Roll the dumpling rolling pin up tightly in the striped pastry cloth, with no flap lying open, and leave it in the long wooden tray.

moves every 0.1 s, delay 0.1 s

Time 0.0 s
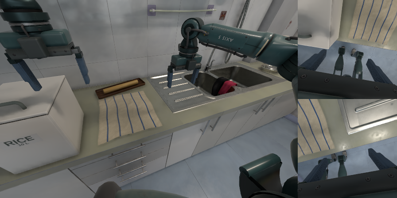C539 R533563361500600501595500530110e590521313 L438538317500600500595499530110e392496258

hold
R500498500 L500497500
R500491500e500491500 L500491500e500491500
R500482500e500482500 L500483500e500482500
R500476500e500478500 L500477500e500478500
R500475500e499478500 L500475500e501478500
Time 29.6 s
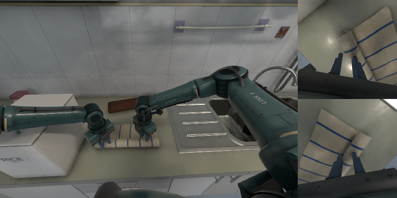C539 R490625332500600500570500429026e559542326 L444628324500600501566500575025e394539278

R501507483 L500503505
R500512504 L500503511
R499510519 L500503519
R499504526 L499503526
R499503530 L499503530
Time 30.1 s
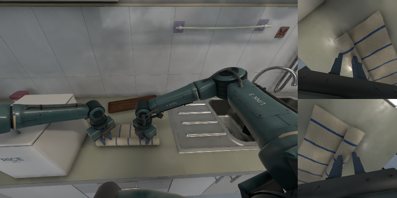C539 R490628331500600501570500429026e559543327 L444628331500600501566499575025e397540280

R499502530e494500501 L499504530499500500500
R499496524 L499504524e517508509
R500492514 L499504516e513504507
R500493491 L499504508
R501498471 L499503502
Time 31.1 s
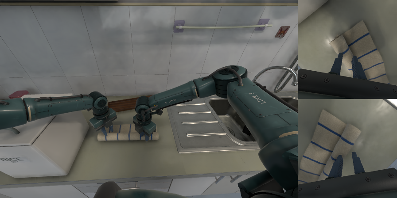C539 R490627334500600501570501429026e559542327 L443624338500600500566500575026e402541283

R500504512 L500513504
R500504520 L500510520
R499504525 L499505525e519507510
R499504529 L499505529
R499504530 L499503530
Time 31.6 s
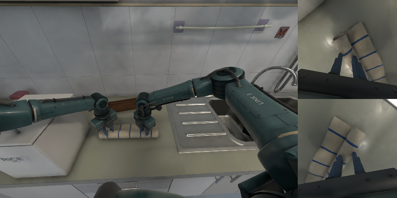C539 R490627344500600501570500429026e558543327 L443627344500600500566500575026e404543284

R499503525 L499497524
R500503517 L499492513501500500500
R500504508 L500492490
R500502502 L501497470502500500500
R500497500 L501507476e482493492
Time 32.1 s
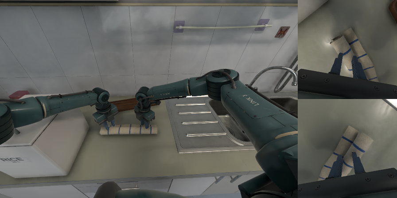C539 R490627353500600500570500429026e554544327 L443625347500600501566499575026e409544286

R500491497501500501500 L501512492
R501492482502500501500 L501509500
R501498468
R500507481 L500504504
R500512504 L500504511
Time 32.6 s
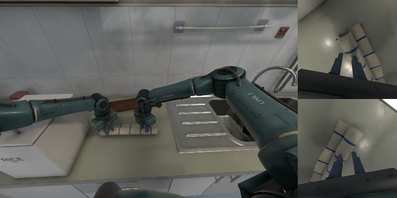C539 R490625344500600502570502429026e558542327 L443628344500600503565498576025e404544285

R499510520 L499504520
R499504526 L499504526
R499504529 L499504529
R499504530 L499504530
R499504525 L499505525
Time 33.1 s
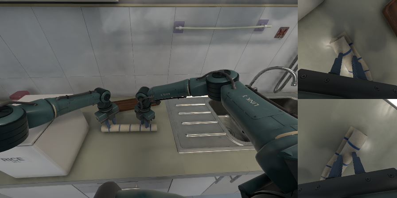C539 R489627357500600502570502429026e555545327 L443627356500600502565498576025e414548288

R500504517 L499505517
R500504508
R500504503 L500505502
hold
hold
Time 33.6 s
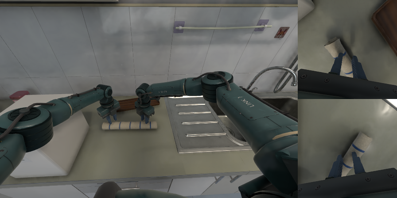C539 R489627363500600502570501429026e551546327 L443627362500600502566498575025e425552291

R500497500505500500500
R500491496509500500500 L500504500499500500500
R501494480510500501500
R501501467510500501500e513486500 L500503499501500500500
R501509476 L500497498505500500500
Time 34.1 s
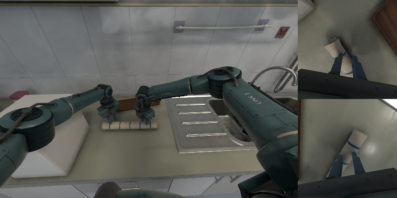C539 R490625356499599514570510430026e555542327 L443627362499600502566499576025e426552291

R500513494 L499491496508500500500e467479494
R500510501500500500500 L500493485509500500500
L502500473508500500500
R500503502 L501506474506501499500
R500503507 L501510493503501499500
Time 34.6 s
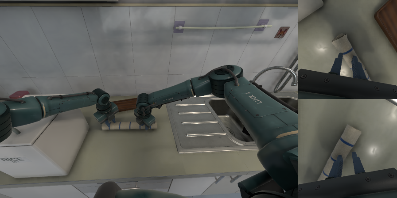C539 R490628353499598518570514430026e556541327 L443625354499599516566489575026e409543287

R500502514 L501511511
R500502521 L501506522
R499501527 L500502526
R499501529 L499502529
R499501528 L499502528
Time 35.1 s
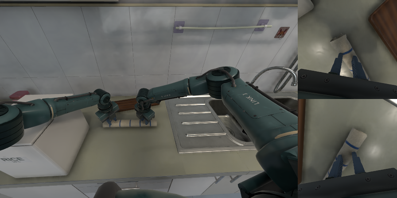C539 R489627363499598518570514430026e554543327 L443627363500598518566487574026e412547288

R500502522 L500502521
R500502514 L500503512
L500503505
L500504502
hold
